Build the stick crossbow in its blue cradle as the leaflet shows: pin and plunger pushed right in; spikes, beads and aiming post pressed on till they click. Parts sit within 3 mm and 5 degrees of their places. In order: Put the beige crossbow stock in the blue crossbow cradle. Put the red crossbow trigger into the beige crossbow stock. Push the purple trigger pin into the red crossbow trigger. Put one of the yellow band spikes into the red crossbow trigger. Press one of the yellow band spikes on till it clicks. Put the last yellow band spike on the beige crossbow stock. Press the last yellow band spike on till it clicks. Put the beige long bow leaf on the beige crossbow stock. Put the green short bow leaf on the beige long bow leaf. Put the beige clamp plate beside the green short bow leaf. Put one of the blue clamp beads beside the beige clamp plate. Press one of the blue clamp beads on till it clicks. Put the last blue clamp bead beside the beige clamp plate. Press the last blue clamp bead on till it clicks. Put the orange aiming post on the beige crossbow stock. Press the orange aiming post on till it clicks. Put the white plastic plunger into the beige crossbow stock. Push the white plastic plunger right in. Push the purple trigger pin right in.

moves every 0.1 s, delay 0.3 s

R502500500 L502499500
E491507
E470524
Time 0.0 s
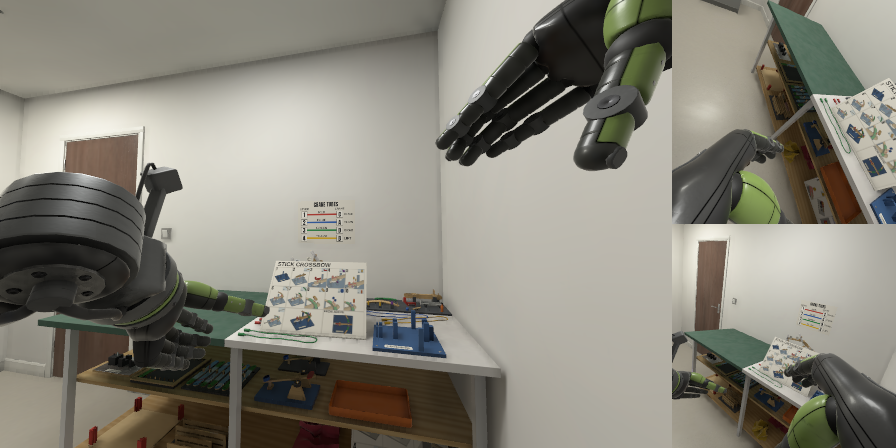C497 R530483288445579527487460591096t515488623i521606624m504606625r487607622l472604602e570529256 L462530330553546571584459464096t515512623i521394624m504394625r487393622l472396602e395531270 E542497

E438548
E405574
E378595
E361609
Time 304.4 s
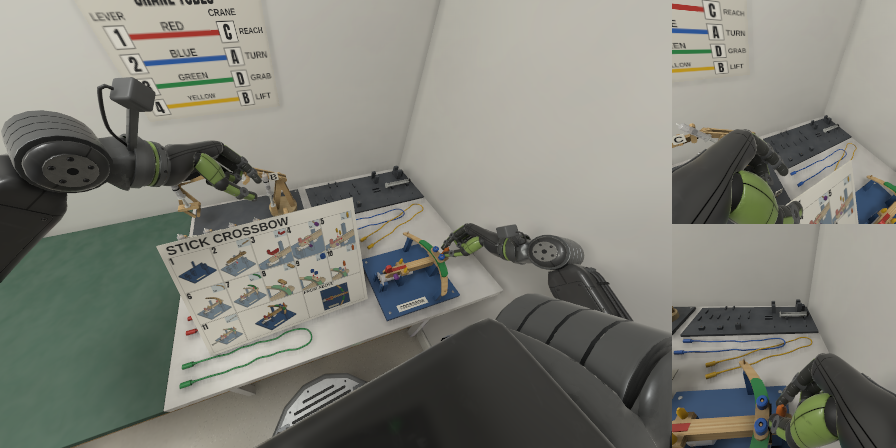C548 R577628338444583504508501600000t516535624i516558625m507544567r490542559l479541554e607600238 L461564331566575506508500400019t515477624i515429626m506457574r490460566l479461560e383564255 E476549

hold
hold
R499499499
R499500499
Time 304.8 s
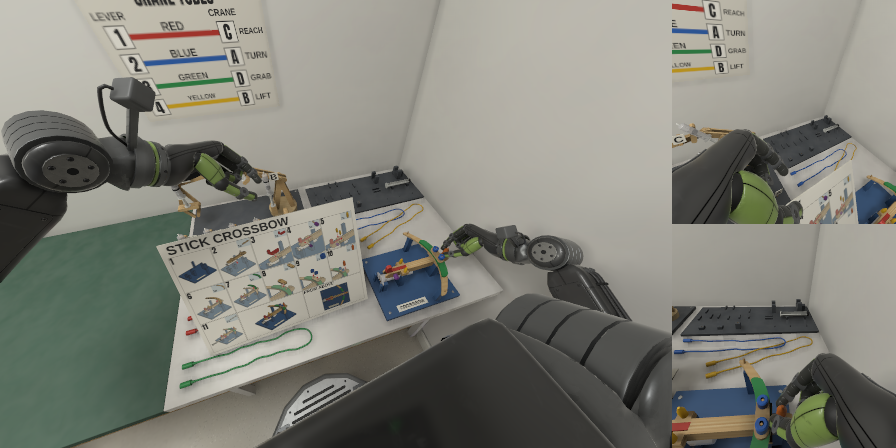C548 R577628338444583503508501600000t516535625i516558625m507544568r490541560l479541554e607600237 L461564331566575506508500400019t515477624i515429626m506457574r490460566l479461560e383564255 E476549

hold
R499501499
Rt500506498
R499501499t499507498i501494498r500500499
Rt499508498i501493498m500500499r500501499l500500499
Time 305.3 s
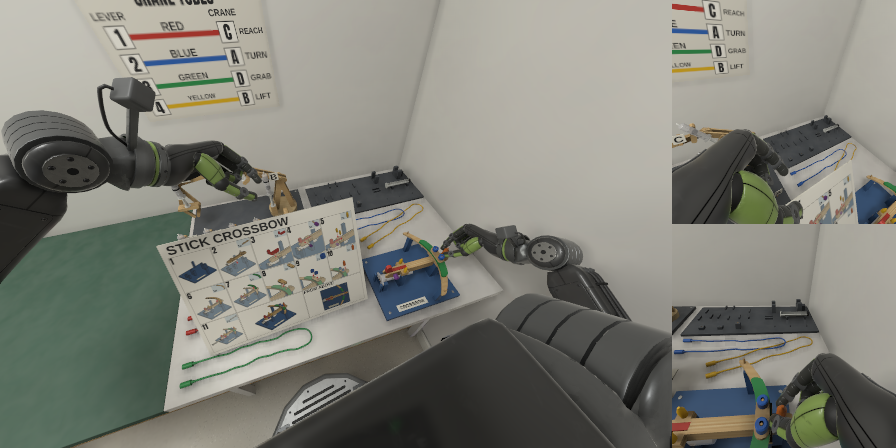C548 R577628338444583504508501600000t516535625i516558625m507544568r490541560l479541554e607600238 L461564331566575506508500400019t515477624i515429626m506457574r490460566l479461560e383564256 E476549

R499501499t499508498i501491498m500500498r500501498
Rt499509497i501490497m500500497r500501498l500501498
Rr500501498
Rt499507498i501493498
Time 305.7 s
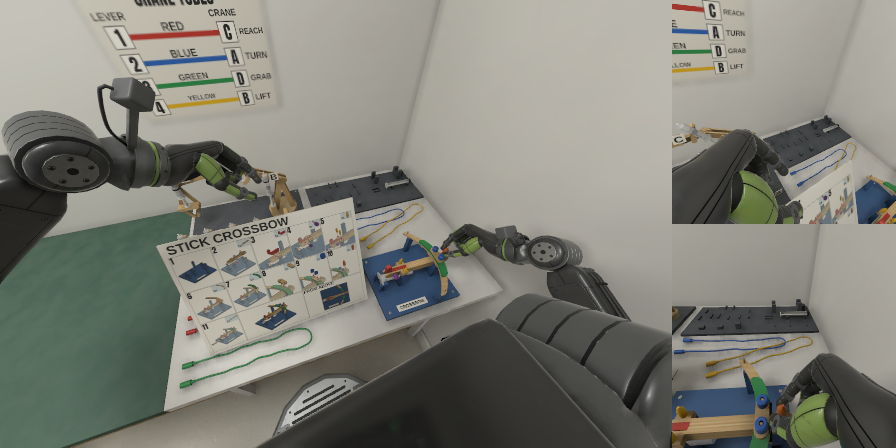C548 R577628338444583504508501600000t516536625i516558625m507544567r490542559l478541554e607600238 L461564331566575506508500400019t515477624i515429626m506457574r490460566l479461560e383564256 E476549

R499500499t500502500i501498500m500500501r500500501l500499501
R500499499t500499500i500501500
Rt500497500i499503500
R501499499t500494500i499505499
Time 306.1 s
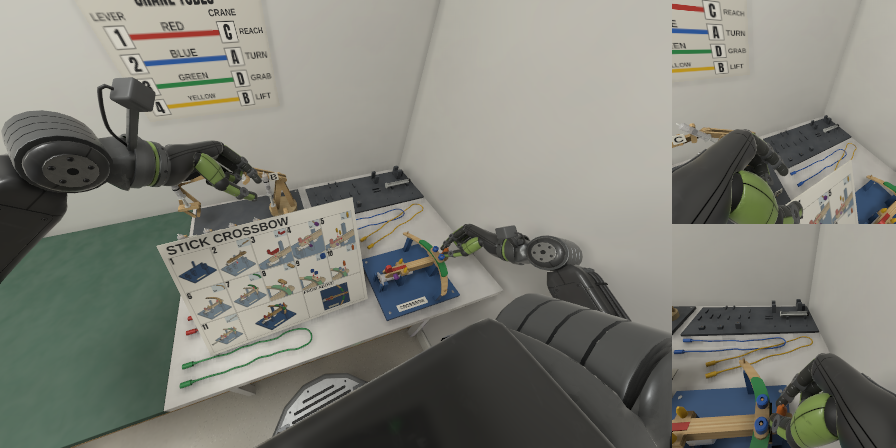C548 R577628338444583504508501600000t516536624i516558626m507544565r490543557l478542552e607600238 L461564331566575506508500400019t515477624i515429626m506457574r490460566l479461560e383564256 E476549

R501498499t499491500i499508499m500500502r500498503l500500502
R501496499t499491500i500506500r500498504
R500491499t499496500i500503500r500499505
R499487499t499500500m499500502r500500504l501500502
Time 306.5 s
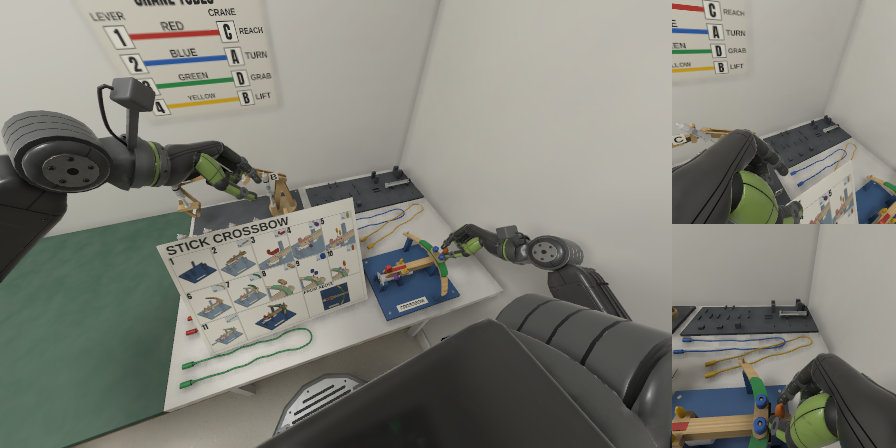C548 R578628338444583503508501600006t516532625i515562625m507544566r490542559l478540553e607600237 L461564331566575506508500400019t515477624i515429626m506457574r490460566l479461560e383564255 E476549

R499484499t500502500r500500502
R499483498m500500502r500500502
R499487494m500500502l500500502
R499493490i500499500m500500502
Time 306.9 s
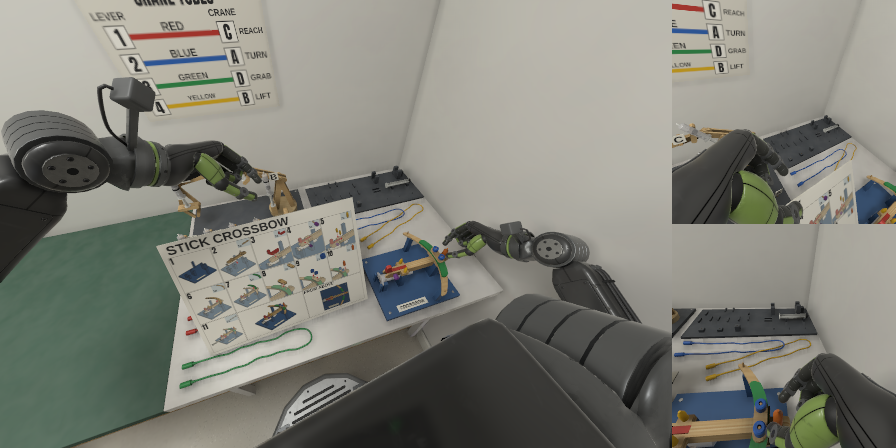C548 R578625338445583503508501600013t515527625i515566625m506544569r490540564l478540556e608599238 L461564331566575506508500400019t515477624i515429626m506457574r490460566l479461560e383564255 E476549

R499497488m500500502
R499499488m500500502l500499501
R499502492m500500502
R499504497m500500502
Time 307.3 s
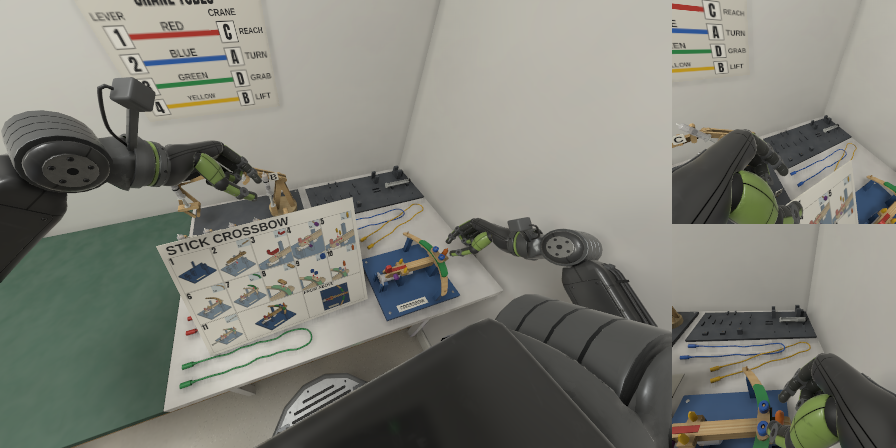C548 R578621336445583504508501600012t515528624i515566625m506544571r490540566l478540558e609598236 L461564331566575506508500400019t515477624i515429626m506457574r490460566l479461560e383564255 E476549

R499504499m500500502l501500501
R499504500
R499504499
R499505498
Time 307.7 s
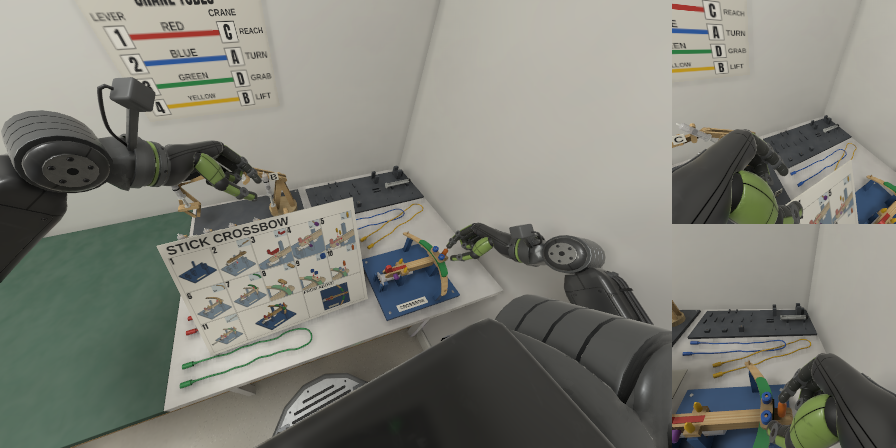C548 R577622334444583504508501600012t515528624i515566625m506544573r490540566l478539559e607598234 L461564331566575506508500400019t515477624i515429626m506457574r490460566l479461560e383564256 E476549

R499507498i499502501
R499509499
R499510499i498504501
R499511498
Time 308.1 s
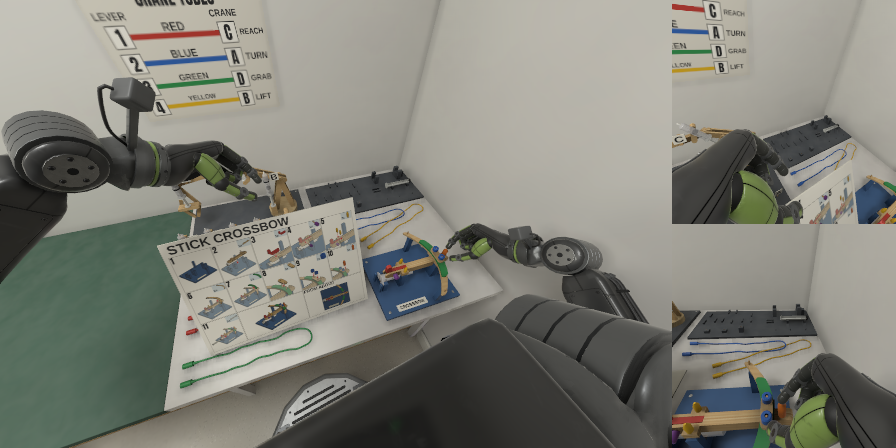C548 R577623334444583505508500600011t515528624i516564625m506544574r490540566l479539560e607599234 L461564332566575506508500400019t515477624i515429626m506457574r490460566l479461560e383564256 E476549

R499513498i497506501
R498514497i497507502
R499514497i497508502
R499514497i496509502
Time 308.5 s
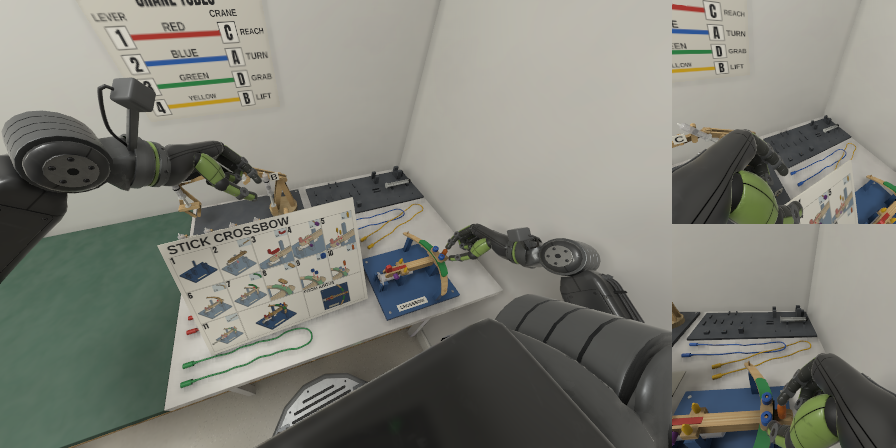C548 R577623335444583506508498600010t515528624i516562624m506544574r490540566l479539560e607599234 L461564332566575506508500400019t515477624i515429626m506457574r490460566l479461560e383564256 E476549

Ri496510502
Ri496511503
hold
R499513498i496512503
R500512498i496513502
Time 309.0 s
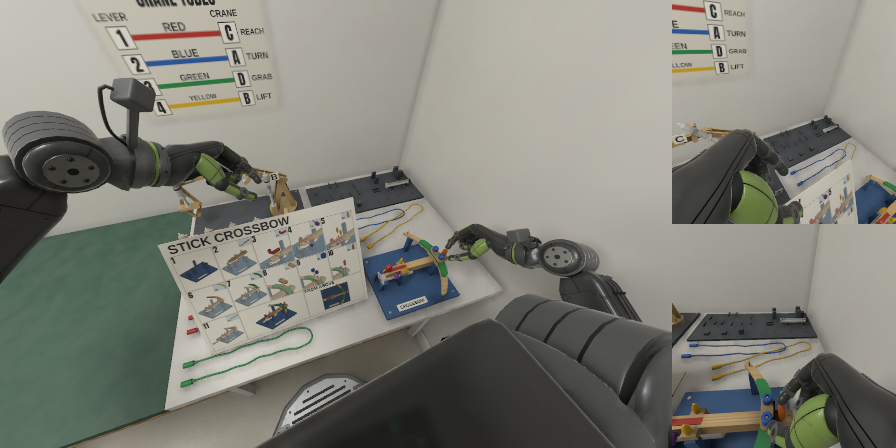C548 R577623335444583507508497600010t515528624i516562624m506544574r490540566l479539560e606600234 L461564332566574506508501400019t515477624i515429626m506457574r490460566l479461560e383564256 E476549

R500510498
R500507498i496513502
R500504499
R500501500i496510501
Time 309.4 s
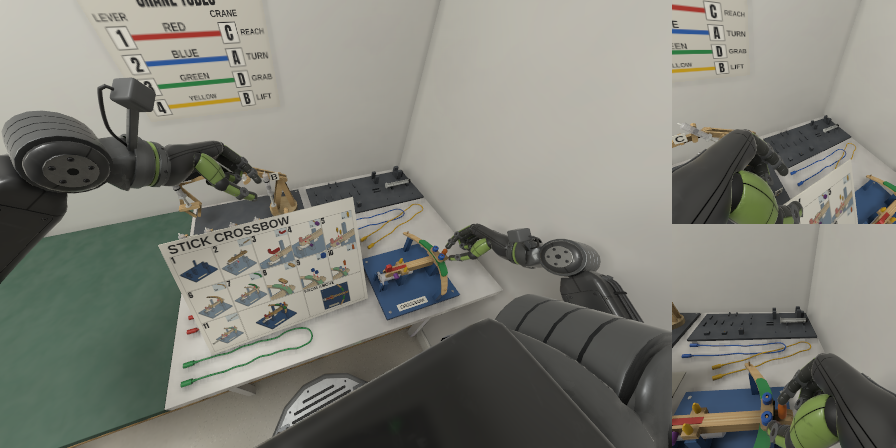C548 R578623335444583506508498600011t515528624i515564625m506544574r490540566l479539560e606599234 L461564332566574506508501400019t515477624i515429626m506457574r490460566l479461560e383564256 E476549

R500496500i498504500
R499489500i500495499
R496487501499501499500i501492499
R490486506499502497500i501492499
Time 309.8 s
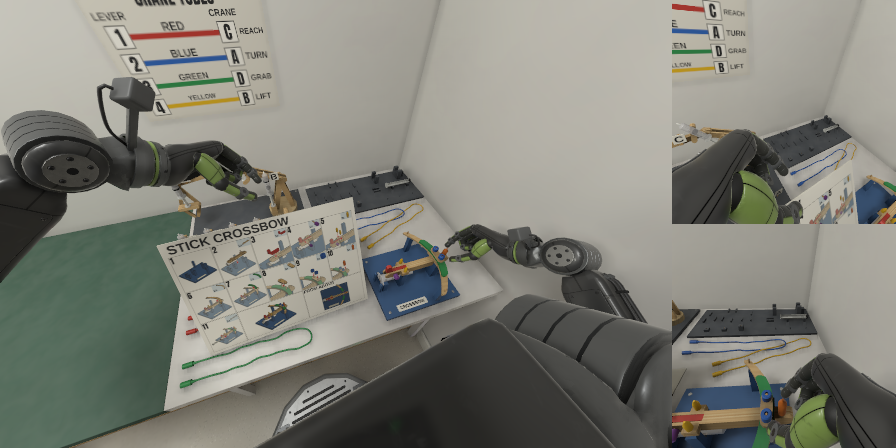C548 R577623334444583504508501600017t515528624i513576627m507544574r490540566l479539560e606599233 L461564331566575506508500400019t515477624i515429626m506457574r490460566l479461560e383564255 E476549

R478488515499505494500i501495499
R467492524498508491500
R459495530498510489500
R456496532498511489500
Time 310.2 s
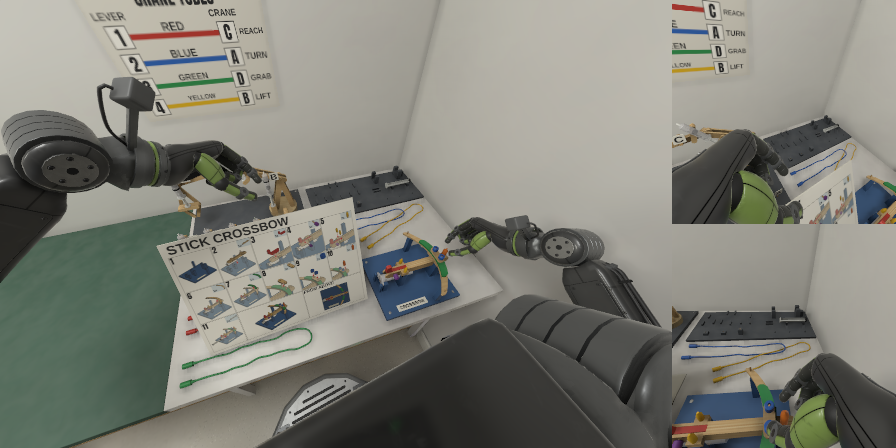C548 R575618336447585504510502599012t515528624i515567626m507544574r490540566l479539560e609597236 L461564332566575506508500400019t515477624i515429626m506457574r490460566l479461560e383564256 E476549

R459497530499511489500
R464497526499510490500
R470497521499508492500
R478497515499506494500
